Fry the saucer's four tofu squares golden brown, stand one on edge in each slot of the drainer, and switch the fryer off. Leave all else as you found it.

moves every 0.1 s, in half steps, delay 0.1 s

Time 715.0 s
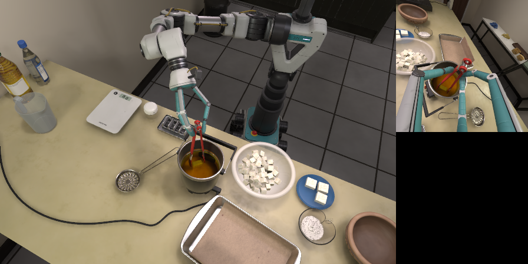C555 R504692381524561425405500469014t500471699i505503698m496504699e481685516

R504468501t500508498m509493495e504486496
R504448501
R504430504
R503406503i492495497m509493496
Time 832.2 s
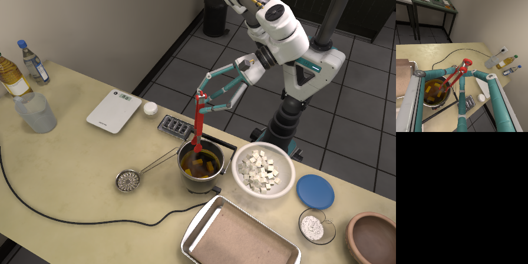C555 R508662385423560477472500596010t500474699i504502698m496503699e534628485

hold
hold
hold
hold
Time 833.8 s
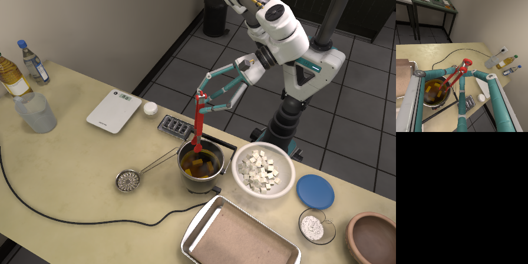C555 R508662385423560477472500596010t500474699i504502698m496503699e534628485

hold
hold
hold
hold
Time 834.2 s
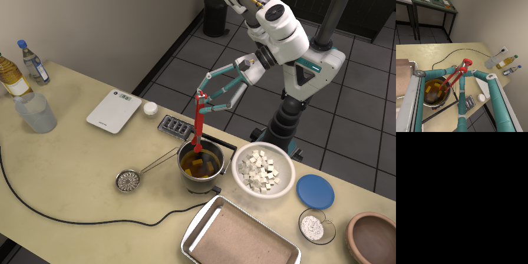C555 R508662385423560477472500596010t500474699i504502698m496503699e534628485

hold
hold
hold
hold
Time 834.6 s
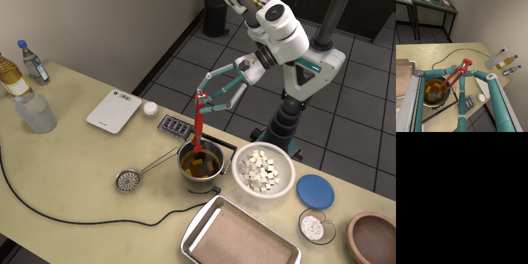C555 R508662385423560477472500596010t500474699i504502698m496503699e534628485

hold
hold
hold
hold
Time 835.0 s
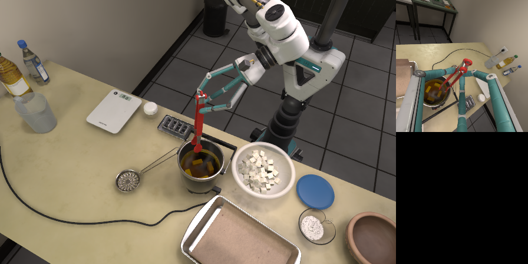C555 R508662385423560477472500596010t500474699i504502698m496503699e534628485

hold
hold
hold
hold
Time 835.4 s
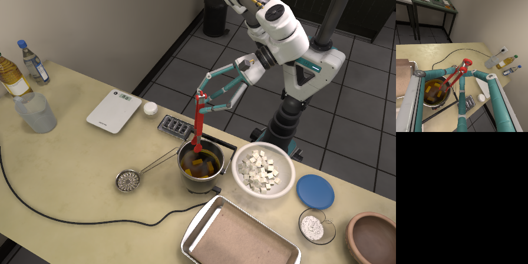C555 R508662385423560477472500596010t500474699i504502698m496503699e534628485

hold
hold
hold
hold
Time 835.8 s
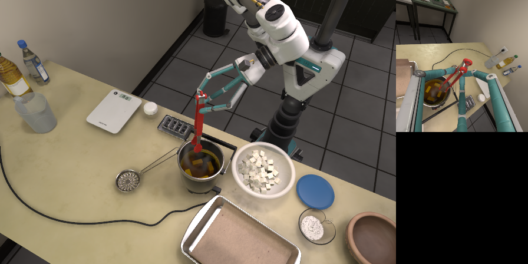C555 R508662385423560477472500596010t500474699i504502698m496503699e534628485

hold
hold
hold
hold
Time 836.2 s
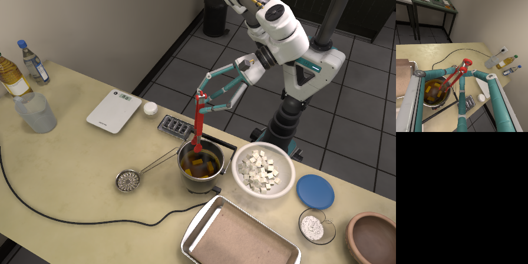C555 R508662385423560477472500596010t500474699i504502698m496503699e534628485

hold
hold
hold
hold
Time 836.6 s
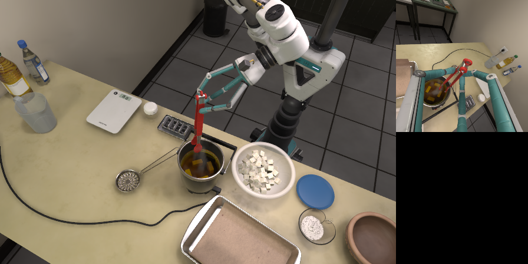C555 R508662385423560477472500596010t500474699i504502698m496503699e534628485

hold
hold
hold
hold
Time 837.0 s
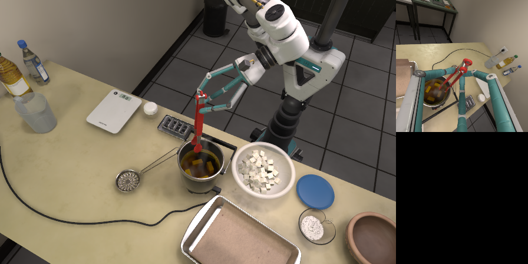C555 R508662385423560477472500596010t500474699i504502698m496503699e534628485

hold
hold
hold
hold
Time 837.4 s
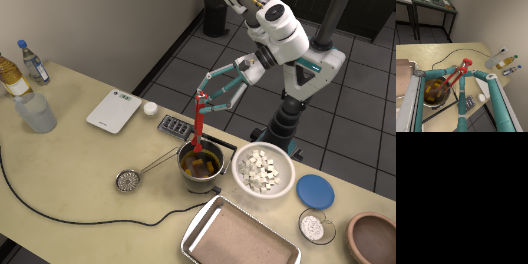C555 R508662385423560477472500596010t500474699i504502698m496503699e534628485

hold
hold
hold
hold
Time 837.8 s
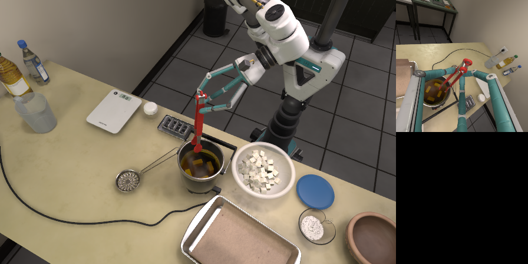C555 R508662385423560477472500596010t500474699i504502698m496503699e534628485

hold
hold
hold
hold
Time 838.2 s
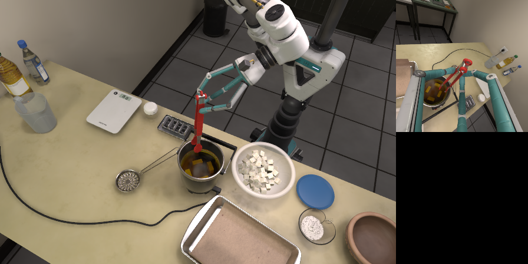C555 R508662385423560477472500596010t500474699i504502698m496503699e534628485

hold
hold
hold
hold
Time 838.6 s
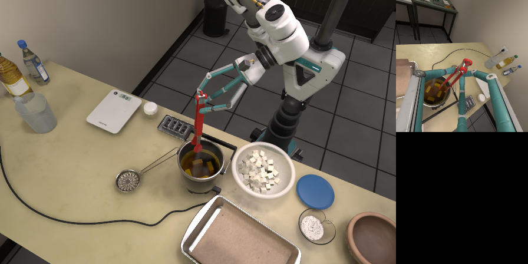C555 R508662385423560477472500596010t500474699i504502698m496503699e534628485

hold
hold
hold
hold
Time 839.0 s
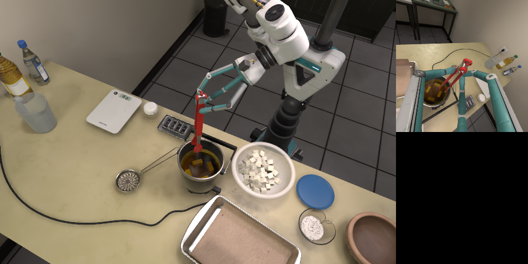C555 R508662385423560477472500596010t500474699i504502698m496503699e534628485

hold
hold
hold
hold
